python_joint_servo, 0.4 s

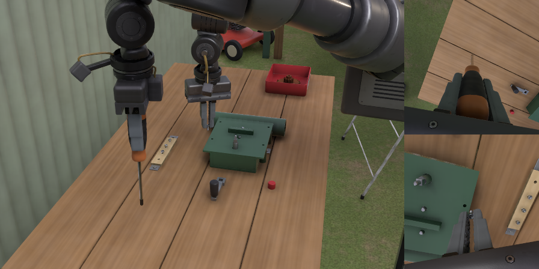R joints 103 -2 -128 100 -50 6 -112, 471 -40 101, 1 0 -100, 85 52 1, 8. L joints 131 53 -128 117 -76 19 -14, 450 391 293, 0 0 -100, 30 -95 0, 29. Torso joints 802. Base. Camera 98 1060 721, 29 -82 -49, -94 -33 -1
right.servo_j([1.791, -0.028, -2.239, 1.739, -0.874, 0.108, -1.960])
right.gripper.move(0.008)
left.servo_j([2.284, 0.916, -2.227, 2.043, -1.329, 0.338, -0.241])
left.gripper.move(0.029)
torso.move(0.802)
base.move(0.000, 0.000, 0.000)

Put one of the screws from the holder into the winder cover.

right.servo_j([1.743, -0.005, -2.223, 1.763, -0.897, 0.050, -2.195])
right.gripper.move(0.000)
left.servo_j([2.284, 0.918, -2.227, 2.047, -1.328, 0.336, -0.239])
left.gripper.move(0.000)
torso.move(0.803)
